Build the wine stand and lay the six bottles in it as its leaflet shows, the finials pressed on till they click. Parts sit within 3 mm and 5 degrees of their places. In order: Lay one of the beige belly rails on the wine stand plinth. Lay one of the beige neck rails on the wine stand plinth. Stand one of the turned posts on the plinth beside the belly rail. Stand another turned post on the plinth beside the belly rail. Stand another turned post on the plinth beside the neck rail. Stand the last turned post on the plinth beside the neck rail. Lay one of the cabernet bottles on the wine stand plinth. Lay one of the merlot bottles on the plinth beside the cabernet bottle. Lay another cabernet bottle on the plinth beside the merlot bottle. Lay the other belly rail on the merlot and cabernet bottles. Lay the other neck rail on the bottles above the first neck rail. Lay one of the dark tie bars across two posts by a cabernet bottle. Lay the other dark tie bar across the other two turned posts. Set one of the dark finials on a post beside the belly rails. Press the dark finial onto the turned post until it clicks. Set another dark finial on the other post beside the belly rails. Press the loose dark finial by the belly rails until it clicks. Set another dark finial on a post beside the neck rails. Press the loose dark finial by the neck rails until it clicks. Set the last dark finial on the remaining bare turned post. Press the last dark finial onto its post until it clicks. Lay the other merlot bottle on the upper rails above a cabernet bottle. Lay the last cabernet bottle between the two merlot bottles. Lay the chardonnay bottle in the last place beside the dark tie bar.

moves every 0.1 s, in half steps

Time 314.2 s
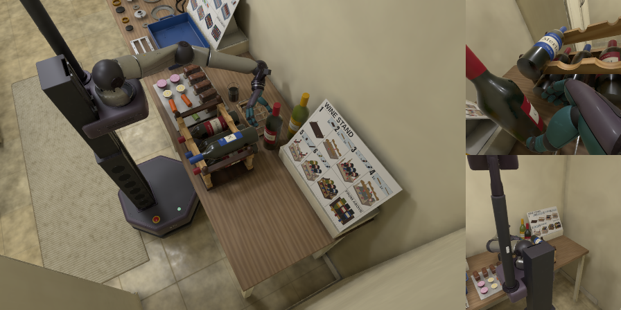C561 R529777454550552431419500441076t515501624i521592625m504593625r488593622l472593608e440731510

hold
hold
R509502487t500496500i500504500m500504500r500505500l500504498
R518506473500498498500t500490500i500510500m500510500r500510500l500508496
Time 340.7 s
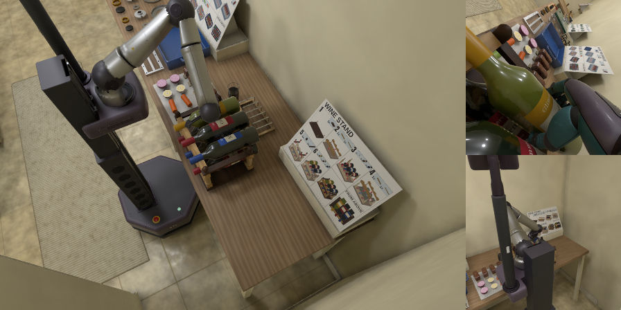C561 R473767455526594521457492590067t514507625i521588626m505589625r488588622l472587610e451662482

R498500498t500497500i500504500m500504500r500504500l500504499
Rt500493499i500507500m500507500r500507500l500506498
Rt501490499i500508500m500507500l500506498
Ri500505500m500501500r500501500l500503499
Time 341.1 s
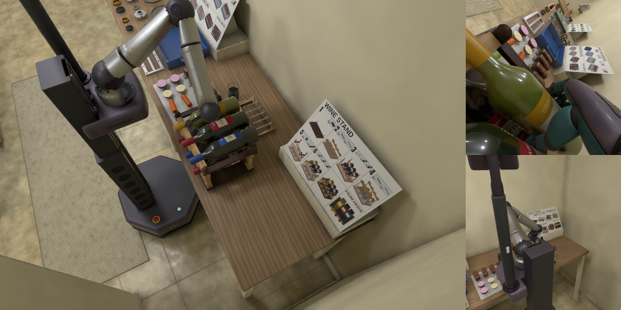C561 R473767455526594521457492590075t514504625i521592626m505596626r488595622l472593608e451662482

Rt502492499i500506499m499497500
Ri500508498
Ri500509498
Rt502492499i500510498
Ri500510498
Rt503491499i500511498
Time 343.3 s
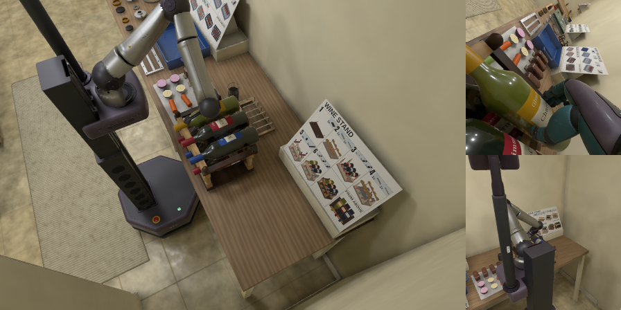C561 R473757454527594521458492590044t516525625i520585629m504583625r488593622l473594607e446655482

R490378503t501511496i500489496m500489499r500485500l500486502e435430508
R477380490t498464503i500513497m500511501r500501500l500501500e426420491
R456392477i500517499l500506498e422414472
R458428477l500506499e440434472
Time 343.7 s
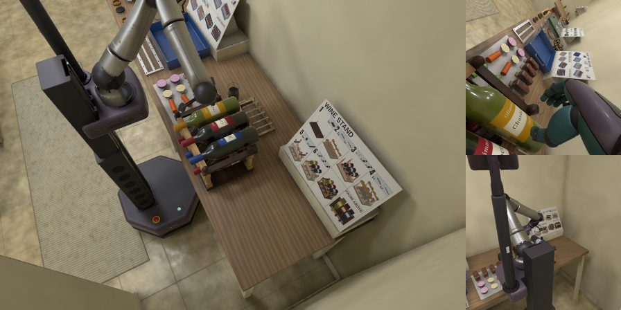C561 R470738454527594521457492590062t515511625i521588626m504588626r488590622l472592608e434642481

R471462484l500502499
hold
hold
hold
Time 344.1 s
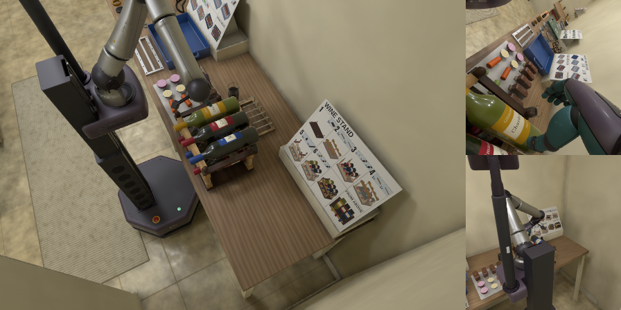C561 R467733452526594521457492590075t515502624i521592625m504592626r488593622l472594607e430637479

hold
R484492493
R469484486
R446474474
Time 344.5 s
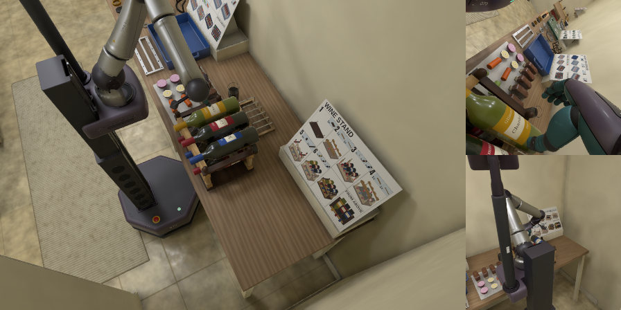C561 R465732451526594521458492590075t515502624i521592625m504592626r488593622l472594607e429636479

R428466467
R428468467
R442476474
R463486483
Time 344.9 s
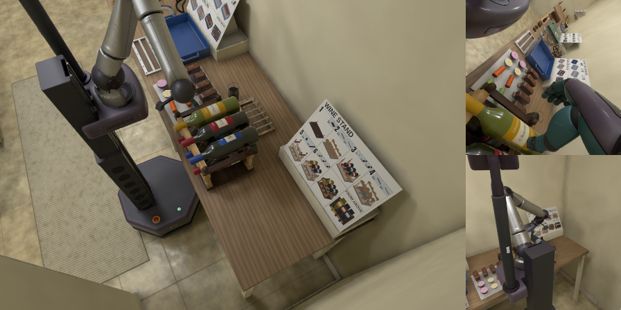C561 R454727446527594521458492590075t515502624i521592625m504592626r488593622l472594607e423631476

R483494491
hold
hold
hold
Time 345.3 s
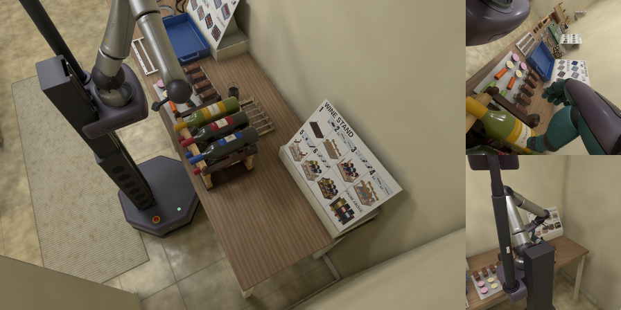C561 R452727445526594521458492590075t515502624i521592625m504592626r488593622l472594607e422630475

hold
hold
hold
hold
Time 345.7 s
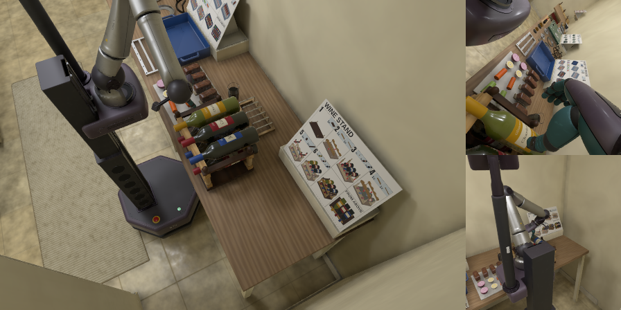C561 R452727445526594521458492590075t515502624i521592625m504592626r488593622l472594607e422630475

hold
hold
hold
hold
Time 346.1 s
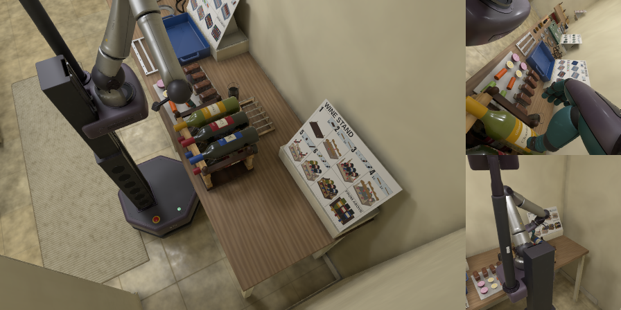C561 R452727445526594521458492590075t515502624i521592625m504592626r488593622l472594607e422630475

done
